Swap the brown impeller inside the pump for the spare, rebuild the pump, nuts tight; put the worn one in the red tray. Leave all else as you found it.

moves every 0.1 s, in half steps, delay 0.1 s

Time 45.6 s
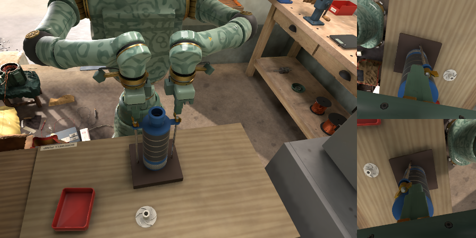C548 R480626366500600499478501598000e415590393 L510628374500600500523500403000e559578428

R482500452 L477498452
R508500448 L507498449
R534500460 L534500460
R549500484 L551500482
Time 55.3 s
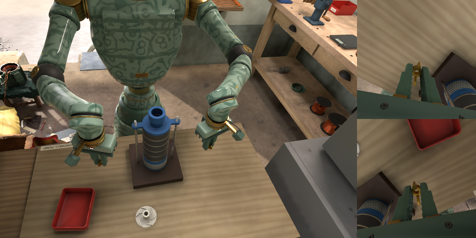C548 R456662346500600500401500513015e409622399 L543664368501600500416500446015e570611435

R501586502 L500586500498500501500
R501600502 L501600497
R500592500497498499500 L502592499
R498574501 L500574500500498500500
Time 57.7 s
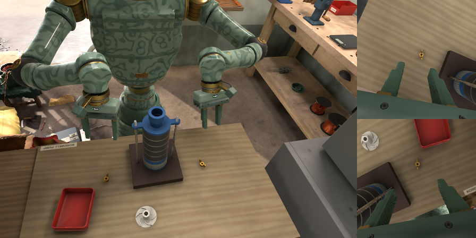C548 R458637360501595469400501499072e394614398 L545642382516589457407499464042e590607452

R542406541471486500500 L501408538468516488500
R556412540470486499500 L501410538469516490500
R572422538472486497500e544430482 L501420533472514490500
R583436533471486496500e556440486 L501436526477510494500
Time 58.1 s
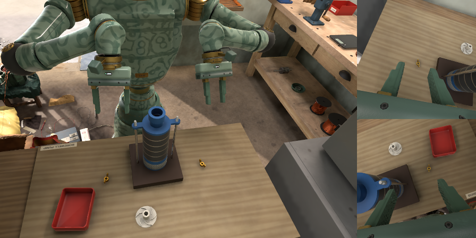C548 R470619369506586449401500489072e399598394 L545623389516575436403500475042e597601460

R594452528471486496500e575464490 L500462514486506497500
R601468524472488495500e586488495
R593482517478490496500e582504500
R578492512482492495500
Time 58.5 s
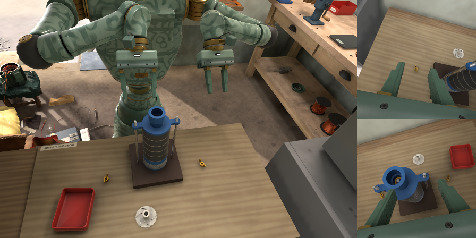C548 R490611374513574434402500480072e416594393 L545618391515571431402499478042e598600462

R546498507
R517500503496498498500
hold
hold
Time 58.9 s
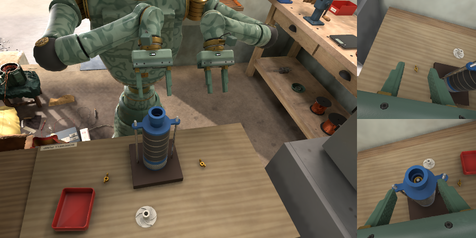C548 R496611375516570431402500478072e422595394 L545618391515571431402499478042e598600462

R498498501
hold
R502508492
R502522474
R506534462
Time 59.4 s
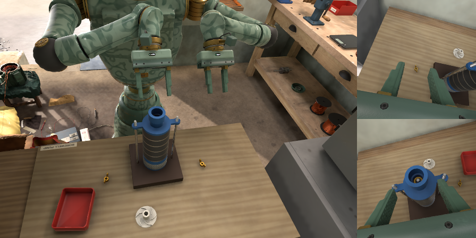C548 R496612374516570431402500478072e421596394 L545618391515571431402499478042e598600462

R507540461
R508536466500498500500
R506526477
R503514486
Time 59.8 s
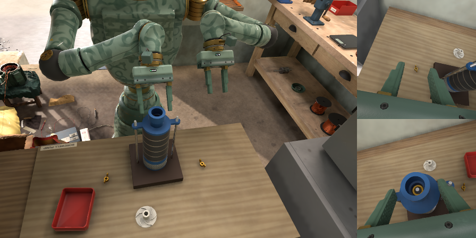C548 R498620365516571431403500478072e422606395 L545619391515571431402499478042e598600462

hold
hold
hold
R498500501500500500460
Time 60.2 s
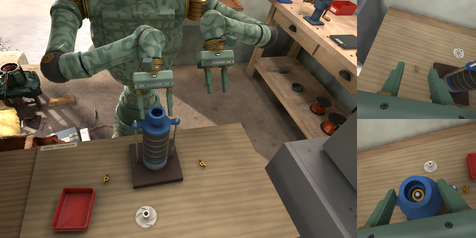C548 R498621364516571431403500477072e421607395 L545619391515571431402499478042e598600462

R500500500500500500460
R501500502500500500460
R498500501500500500490
R500500500500500500490
R500500500500500500490
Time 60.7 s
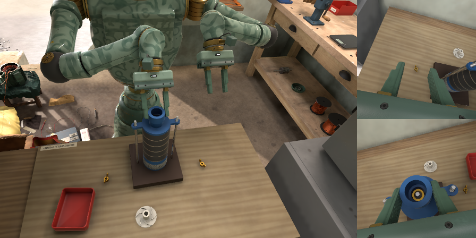C548 R498621364516571431403500477050e421607395 L545619391515571431402499478042e598600462

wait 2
R498484501
R498458501e508480497
R498430501
R495418503
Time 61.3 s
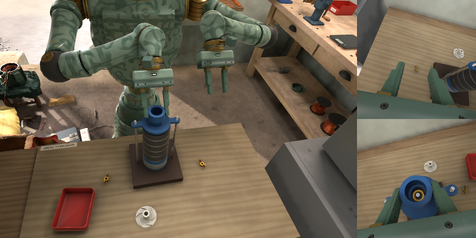C548 R498617364516571432403500477050e423603395 L545619391515571431402499478042e598600462

R481428501 L483498497
R461454495 L456498489
R433476487 L427498477
R408490485 L404498469
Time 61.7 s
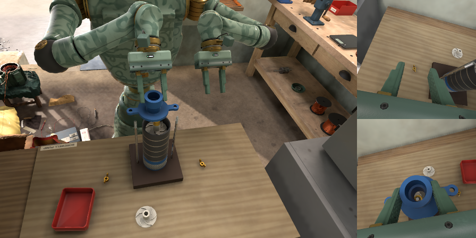C548 R493605363516571432403500477050e416596393 L540619389515571431402499478042e593599454

R395500484e404526505 L394498465
R392510484 L393498466
R395520484 L395498467
R398532485 L395498467
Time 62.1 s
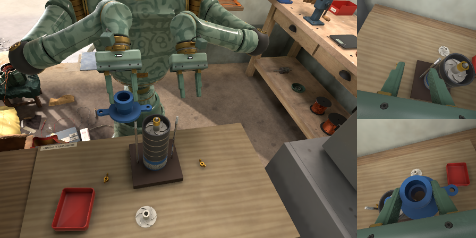C548 R471606359516571432403500477050e396602396 L517619381515571431403500478042e575594435

R403546486 L399498469
R413558486 L412496473e419496458
R427572489 L437498482
R441584492498502501500 L471498493
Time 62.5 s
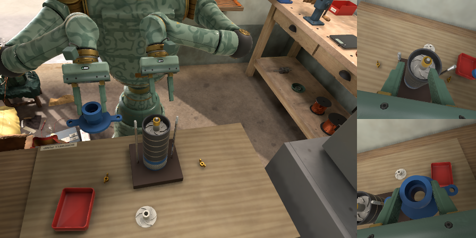C548 R451618356516571432403500477050e377614405 L497619375516571431403500478042e558592426

R456592496 L496498501
R468598500e460554551
R478596500
R488586501
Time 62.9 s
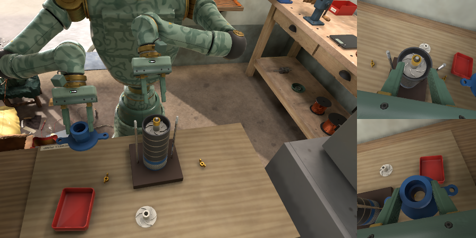C548 R443636354516571431403500478050e370623414 L495619375515571431403499478042e557592426

R495560503
R501524504
R501502504
hold
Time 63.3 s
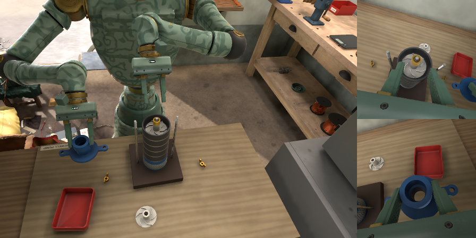C548 R441650354516571431403500478050e367628419 L495618374515571431402499478042e557593426

hold
R501524502 L502510489499500498500
R501556502 L504522478
R501586502 L505530472
